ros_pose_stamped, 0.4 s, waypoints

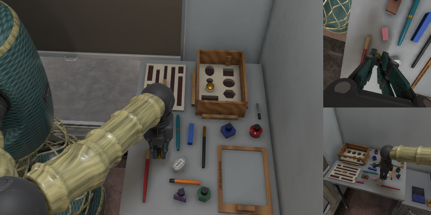R 564 -190 76, 0 0 -100, 100 -3 0, 12. Camera 592 -820 1074, -2 62 -78, 100 1 -1
pose: {position: {x: 0.5644, y: -0.1898, z: 0.0764}, orientation: {x: 0.718, y: 0.696, z: 0.002, w: 0.001}}
gripper: {position: 0.0123}

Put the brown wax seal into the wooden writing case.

pose: {position: {x: 0.5889, y: -0.1457, z: 0.1426}, orientation: {x: 0.718, y: 0.697, z: 0.000, w: 0.001}}
gripper: {position: 0.0000}
